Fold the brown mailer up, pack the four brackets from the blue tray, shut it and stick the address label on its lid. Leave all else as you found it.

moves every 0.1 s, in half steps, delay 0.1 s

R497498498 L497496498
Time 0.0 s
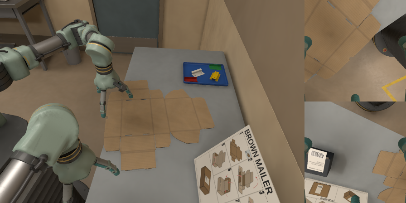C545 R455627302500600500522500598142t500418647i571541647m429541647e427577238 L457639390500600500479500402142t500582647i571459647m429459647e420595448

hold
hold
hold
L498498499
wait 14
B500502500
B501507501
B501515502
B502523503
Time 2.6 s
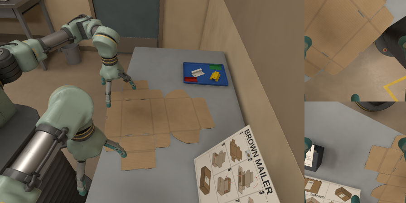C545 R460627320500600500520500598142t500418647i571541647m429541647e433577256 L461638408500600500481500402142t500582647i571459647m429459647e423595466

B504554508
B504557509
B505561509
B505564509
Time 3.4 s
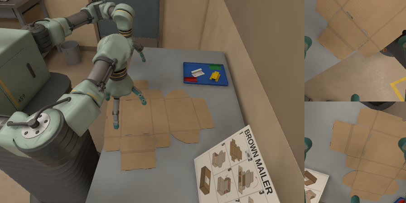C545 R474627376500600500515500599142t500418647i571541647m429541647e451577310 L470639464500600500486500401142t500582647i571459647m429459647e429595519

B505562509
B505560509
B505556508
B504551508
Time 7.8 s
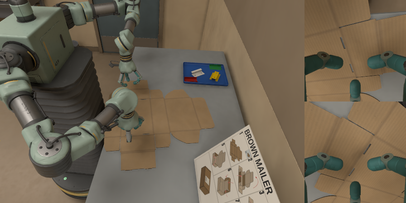C545 R475677376499599513493487599042t500471632i525515632m475515632e434611312 L467677457503599488474513596042t500529633i525485632m475485632e470590528

R498528499 L500534503498538499500e518414431
R497520500 L499518504498522499500e509450457
Le504478478
hold
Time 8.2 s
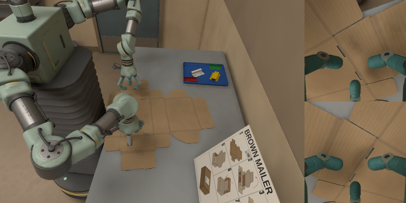C545 R475682376499599514492486599043t500471632i526515633m474515633e433614312 L468682457501599486491514599043t500529633i525485632m475485632e472579519

hold
hold
hold
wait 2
R498494503 L494498501
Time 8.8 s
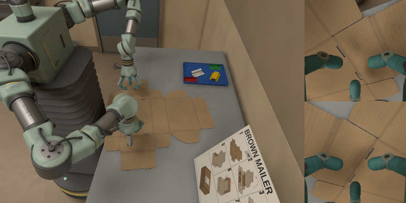C545 R475682376499599514492486599043t500471632i526515633m474515633e433614312 L468682457501599486491514599043t500529633i525485632m475485632e472579519

hold
hold
R497496500
hold
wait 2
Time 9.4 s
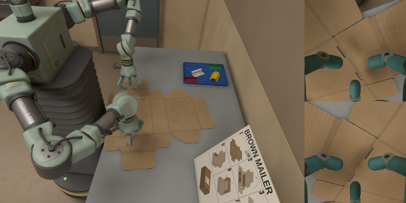C545 R474681376499599514492486599043t500471632i526515633m474515633e433614312 L467682457501599486491514599043t500529633i525485632m475485632e472579519

hold
L497498500499496502500
L497498500499492502500
L497498500500488503500
L497498498500484503500
L497498498500480503500e502502497
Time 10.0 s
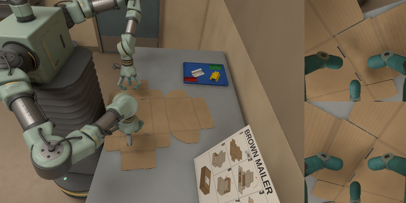C545 R474681376499599514492486599043t500471632i526515633m474515633e433613312 L467682457501599486487514598043t500529633i525485632m475485632e472579520

L496498495499476502500
L496498495498472503500
L496498495499466504500
L495500496498462506500e501510498
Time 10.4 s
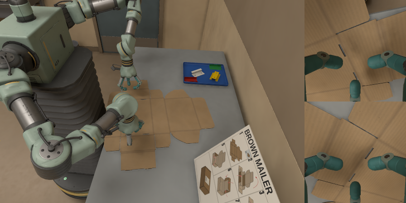C545 R474681376499599514492486599043t500471632i526515633m474515633e433613312 L467682456501599486473514595043t500529633i525485632m475485632e472581520

L495500496498458506500
L495500494498456506500
L495500494500452507500
L495498494500448507500e502516501
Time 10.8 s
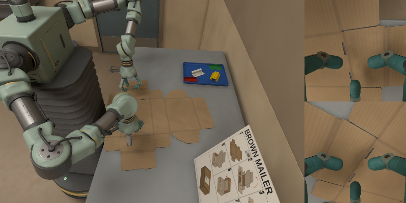C545 R474681376499599514492486599043t500471632i526515633m474515633e433613312 L467682455501599485451513586043t500529633i525485632m475485632e472583520

L495500494500444507500e502516504
L496498492498440509500e502516501
L495500494498438509500e501520506
L496498492497434510500e500522507
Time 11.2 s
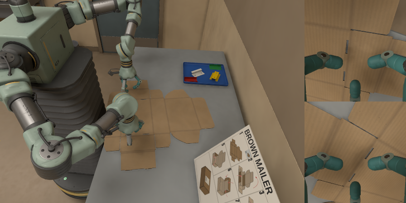C545 R474681376499599514492486599043t500471632i526515633m474515633e433613312 L466682454501599485426510566043t500529633i525485632m475485632e473585521

L495500494497432510500e500520507
L496500492497428510500e500522503
L496498492497424510500e500522507
L496498492499422512500e500526507
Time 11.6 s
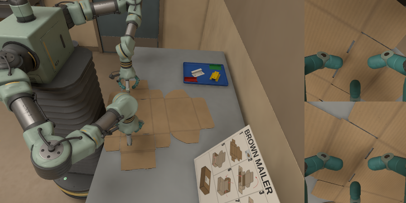C545 R474681376499599514492486599043t500471632i526515633m474515633e433613312 L466682452501599485406506533043t500529633i525485632m475485632e473588522

L495498494498418513500e498524509
L496498495498416513500e498524506
L498498493498414513500
L498498493498412513500
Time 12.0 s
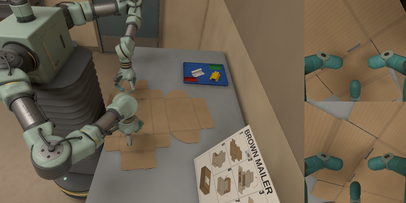C545 R474681376499599514492486599043t500471632i526515633m474515633e433614312 L466682451501599484401499488043t500529633i525485632m475485632e472592523

L498498493498410513500e498526506
L496498495498408513500
L498498496498406513500
L498498496498404516500e496528505
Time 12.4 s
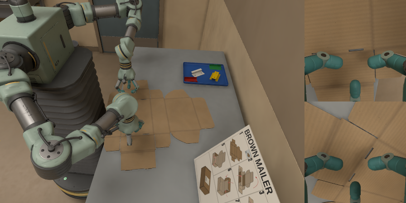C545 R474681376499599514492486599043t500471632i526515633m474515633e433613312 L466682450502599484419491441043t500529633i525485632m475485632e472597524

L498498499498404516500
L498496499498402516500e495526506
L498496499497402515500e494526508
L498496499497400515500
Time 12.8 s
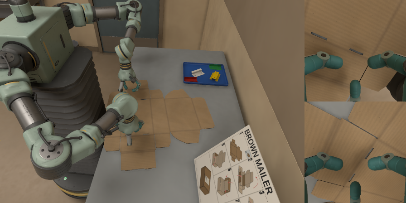C545 R474681376499599514492486599043t500471632i526515633m474515633e433613312 L466682449502599484462485408043t500529633i525485632m475485632e471601525

L500498500498400516500e494528508
L500498500498400516500e494526508
L500498500497400518500
L499496502498400516500e493526510
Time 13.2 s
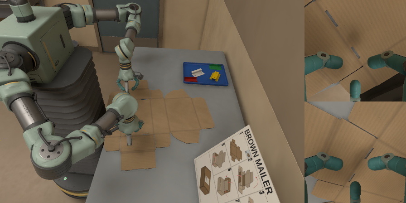C545 R474681376499599514492486599043t500471632i526515633m474515633e433613312 L466682449502599483518483403043t500529633i525485632m475485632e470606527

L500496503498400516500e493524510
L499496504498400516500
L499498504498400516500e493522510
L499498504498402516500
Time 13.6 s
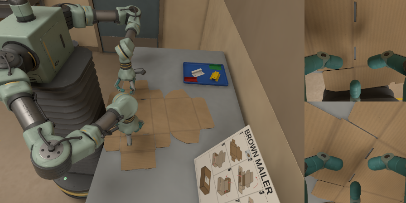C545 R474681376499599514492486599043t500471632i526515633m474515633e433613312 L466682450502599483569486428043t500529633i525485632m475485632e469610528

L501498506498404516500e492520507
L500496507498404516500
L501496508498406516500e491520506
L500498507499408514500
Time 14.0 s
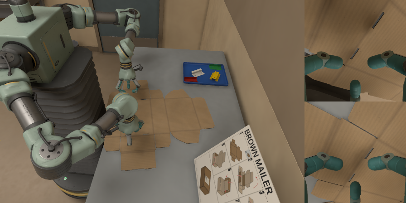C545 R474681376499599514492486599043t500471632i526515633m474515633e433613312 L466682450502599484597494475043t500529633i525485632m475485632e467614530

L501498508498410513500e491520506
L500498507498412513500
L500496510498416513500
L500496510499418514500e491518506
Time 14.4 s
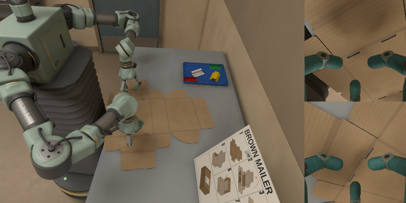C545 R474681376499599514492486599043t500471632i526515633m474515633e433614312 L467682452503599484597502525043t500529633i525485632m475485632e465617531

L500498510501420513500e494514505
L500498507501424513500e495512504
L498498509499428512500
L498498509499430512500
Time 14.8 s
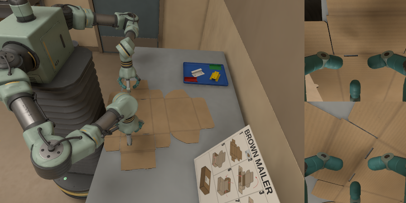C545 R474681376499599514492486599043t500471632i526515633m474515633e433613312 L467682453502599485576508564043t500529633i525485632m475485632e464620532

L500498510500434510500e492514507
L498498509500438510500e494510505
L500498507500442510500e495508504
L500498507498444509500
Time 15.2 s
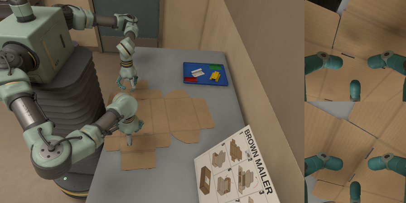C545 R474681376499599514492486599043t500471632i526515633m474515633e433613312 L467682454502599485547512587043t500529633i525485632m475485632e463622533

L500498507500448507500
L498498509500452507500
L498498509501458506500e496504505
L498498506501462506500
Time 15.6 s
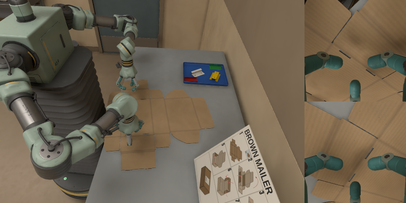C545 R474681376499599514492486599043t500471632i526515633m474515633e433613312 L468682455501599485519514597043t500529633i525485632m475485632e461624534

L498498506501468506500
L498498503499472504500
L498498503500476503500
L498498503500480503500
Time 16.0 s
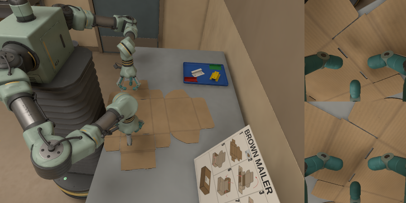C545 R474681376499599514492486599043t500471632i526515633m474515633e433613312 L468682456501599486501514599043t500529633i525485632m475485632e461625535

L498496503500484503500
hold
L499498502500494500500
hold
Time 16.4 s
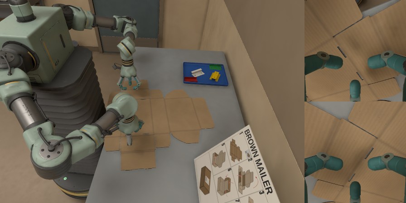C545 R474681376499599514492486599043t500471632i526515633m474515633e433613312 L467682457501599486492514599043t500529633i525485632m475485632e461625535

hold
hold
R500524500500498500500 L499524502
R500550500 L499548502
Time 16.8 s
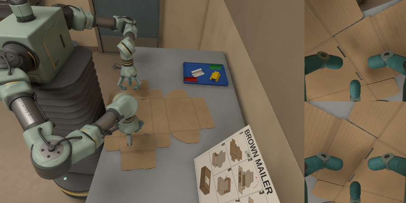C545 R475682376499599514492486599043t500471632i526515633m474515633e433614312 L468682457501599486491514599043t500529633i525485632m475485632e460626535

R500566500 L499564502
R498564499 L497562500
R498552499 L499552502e490524497
R498542499 L497542500
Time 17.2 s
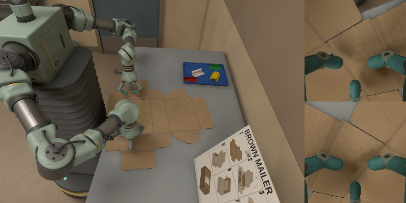C545 R475692376498599514491486599043t500471632i526515633m474515633e433620314 L468693457501599486491514599043t500529633i525485632m475485632e458632534

R497532500 L499532502
R500524500 L497524500
L497514500
R499508502
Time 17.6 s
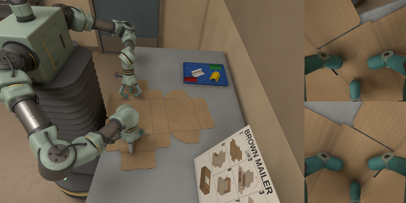C545 R475697376499599514491486599042t500472631i526515633m474515633e433622314 L468697457502599487491514599042t500529631i525485632m475485632e457633534

Rt500499502
Rt500498503
Lt500502503
hold
R501506506501500498500t500497504 L506506502497502500500t500502504
R503506510501504498500 L518506509497506500500
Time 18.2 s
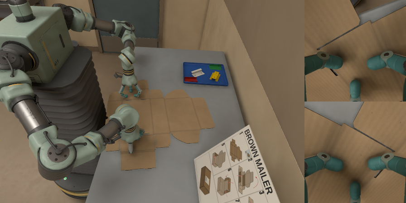C545 R475697376499599513491487599042t500472631i526515633m474515633e433622315 L468697457501599487492513599042t500528631i525485632m475485632e457633534

R509504519503508500500t500497504 L535506516497510500500t500503504
R513506527502512501500t500497504 L555506523497514500500
R516506532502516501500 L565506530497516500500
R518508536502518501500 L572506533497518500500t500506505
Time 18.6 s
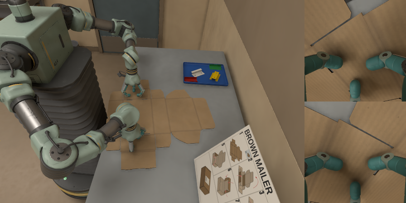C545 R477696379500599513497487599043t500471632i526515633m474515633e435623317 L474697460500599487498513599041t500526631i525485632m475485632e457631535

R517506537502518501500t500497504 L574506535498518499500t500507505
R516508536502518501500 L574506535498518499500
R515508533503516500500 L568506533498518499500t500508505
R513508529503514500500 L559506528498516499500t500508505
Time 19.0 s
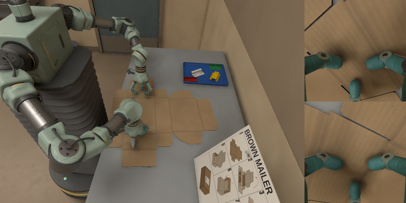C545 R480696384502599512507488599043t500470633i526515633m474515633e439624321 L486696464499599487508513599041t500527632i525485632m475485632e459628536

R509508524504510501500 L545506520497512500500t500508505
R505508516 Lt500508505
R501500508 L512498507t500508505
R498482506 L504482505
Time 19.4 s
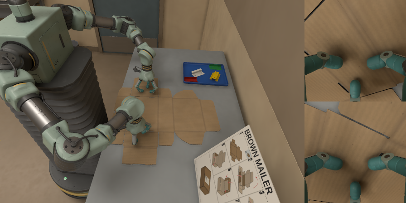C545 R482696386502599513512487598044t500470633i526515633m474515633e440625323 L491696467498599486512514598042t500529632i525485632m475485632e460626536

R516460499 L519460504t500508505
R544436488t500499502 L547436507500500500500
R586422471t500502498 L588422508t500499499
R621424457t500502497 L628424512t500495496
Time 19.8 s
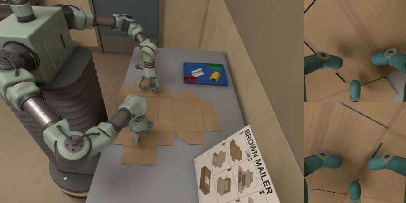C545 R488689385502599514512486598044t500469635i526515633m474515633e442621323 L498689468498599486513514598047t500535637i525485632m475485632e462621535

R642446448500500500500 L652446513t500494496
R649478446 L658478515
R623500454 L631500514
R577506470 L582506510
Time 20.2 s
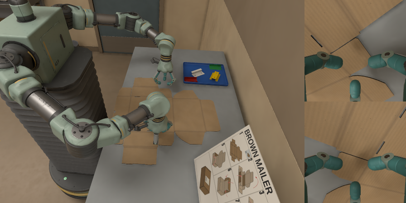C545 R511683377501599514512486598043t500470633i526515633m474515633e450615331 L523683470497599486513514598043t500530633i525485632m475485632e470615523

R533502485 L535502506
hold
hold
hold
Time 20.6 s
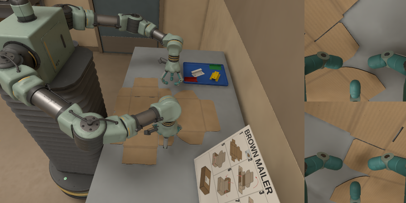C545 R515684375501599514512486598043t500470633i526515633m474515633e452615334 L527684470498599486513514598043t500530633i525485632m475485632e471615519

hold
hold
R499500502 L498500499
L498498499
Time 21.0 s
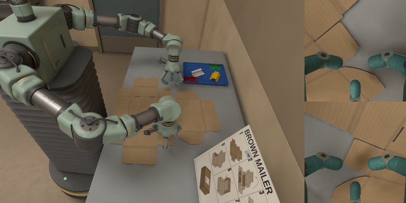C545 R515684374501599514512486598043t500470633i526515633m474515633e452615334 L528684470498599486513514598043t500530633i525485632m475485632e471615519

L498498499
R497498500
hold
hold
R496528502500490500500 L458528496500490500500
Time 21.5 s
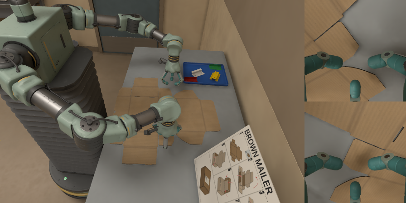C545 R515684375502599514512486598043t500470633i526515633m474515633e452615334 L528684470498599486513514598043t500530633i525485632m475485632e471615519

R493556502500480500500 L426556493500480500500
R492570504500480500500 L423572493500480500500
R495562504 L452562494
R496546505 L479544495
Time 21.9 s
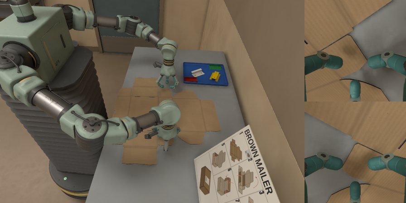C545 R515692375500599514503486599043t500470633i526515633m474515633e452620336 L519692469499599486504514599043t500530633i525485632m475485632e467622525

R498534506 L493532492
R499520512 L496520485
R497510518 L497510480
R497508525 L497508478
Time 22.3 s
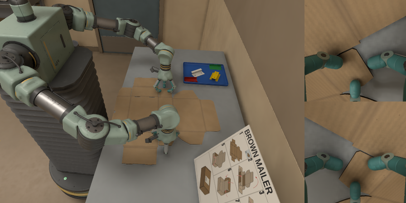C545 R515697376501599513502487599043t500471631i526515633m474515633e453622339 L518697468500599486503514599042t500529631i525485632m475485632e467625523

R497508525 L497508478
R497506520t500499502 L497506480t500501502
R497504518503500500500t500499502i499499499m501499499 L497504480497502500500i496502498m504502498
R497498515513500499500t500504500i494497497m506496497 L496496485487502501500t500494500i492505496m508505496
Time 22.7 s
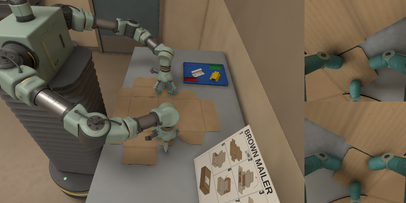C545 R515697378501599513503487599045t500468632i526515633m474515633e454622340 L518697466500599487503513599044t500532632i525485632m475485632e468625521

R496490512523498499500t500507499i492496496m508495496 L497488488477502501500t500491498i490506495m510506495
R497480510530498500500t500506500i497498499m503498499 L498480489469502502500t500495500i504498502m496498502
R496470512533498499500t500505500i504502502m495503502 L497470488467502501500t500495500
R495458516533498499500t500506499i506503503m494504503 L495460484467502501500t500493499
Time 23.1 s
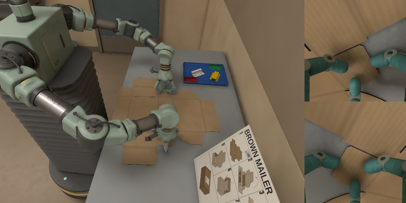C545 R515696379501597522503478597038t500465634i520512630m480511630e451623336 L518695465499597477503523597039t500535634i521488630m479488630e465626525

R495448521530500500500t500509498 L494448481470502500500t500491498
R495440534t500511497 L494440468t500488496
R496438549t500514496 L493438452t500486495
R496446569504498501500t500516495 L493446432497502500500t500484494
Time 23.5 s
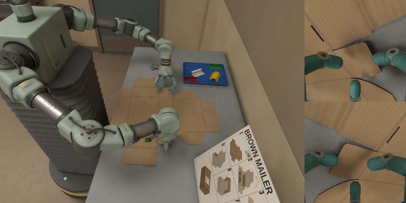C545 R515688380502594534503466594049t500461635i525514632m475515632e450621333 L518688464499594465502535594049t500538635i526485632m475485633e464624529

R498460588499498502500t500518494 L492458412502502501500t500483494
R497484602492496501500t500517496 L492484400509502502500t500484496
R497508602485498504500 L494506401516500502500t500494502
R497522595482500501500t500498506 L493520408519500501500t500502506
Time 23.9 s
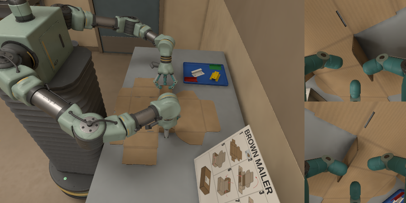C545 R516680393501595532502468595034t500484624i525514632m475515632e455618340 L517681452499595468503532595035t500518626i526485632m474485633e469621519

R498522590483500500500t500495505 L495518412518500499500t500504505
R495528581486500499500t500494504 L492528420514500498500t500505504
R495540571488500499500t500493503 L492542430511500498500t500506503
R496552556t500494502 L494552444t500506502
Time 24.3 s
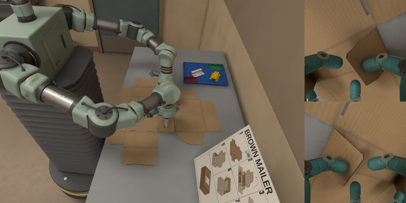C545 R516685406500597522502478597039t500476632i525514632m475515632e460619352 L517685438499597477503523597039t500524632i526485632m474485633e473622505

R498556543t500495501 L496556458t500505501
R498540526t500497501 L497540473t500504501
R498516509 L497514490
R497466488t500499500 L498466513t500501500
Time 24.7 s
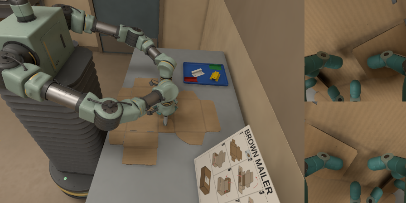C545 R516694413501598520503480598043t500470633i525514632m475515632e460623358 L517693431499598479503521598043t500530633i526485632m474485633e473625498

R497430470 L499430532
R498402456500500500500 L501402546501500498500
R497398450497500500500 L499398549503500500500
R495412449t500501499 L498412550504500501500t500499499
